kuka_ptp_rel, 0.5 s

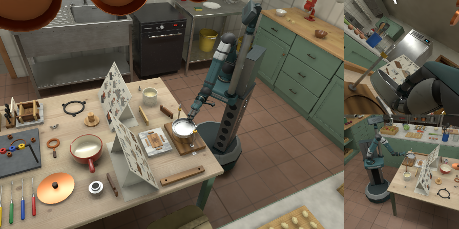R joints -91 27 127 -48 0, 30 593 124, -2 61 -79, -2 79 61, 0, tips 15 41 124, 21 56 125, 4 53 126. Torso joints 551. Base. Camera -434 1636 1201, 37 -64 -68, -82 -57 8

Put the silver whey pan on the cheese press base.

PTP_REL {A1 -1.09, A2 3.16, A3 3.54, A4 -6.71, A5 -0.01}
